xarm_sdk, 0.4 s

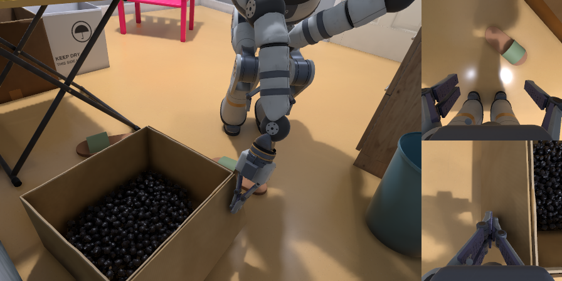R 594 -157 152, 26 -30 -92, -63 -78 8, 0. L 279 -28 256, 0 0 -100, 0 -100 0, 120. Camera 1050 -298 707, -79 9 -60, 5 99 9
right.set_servo_cartesian([594.1, -157.1, 151.6, 175.2, -23.1, -37.0])
right.set_gripper_position(0)
left.set_servo_cartesian([279.2, -28.5, 255.7, 179.9, 0.0, 0.0])
left.set_gripper_position(850)

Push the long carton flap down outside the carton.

right.set_servo_cartesian([586.9, -165.5, 148.2, 175.1, -23.0, -36.9])
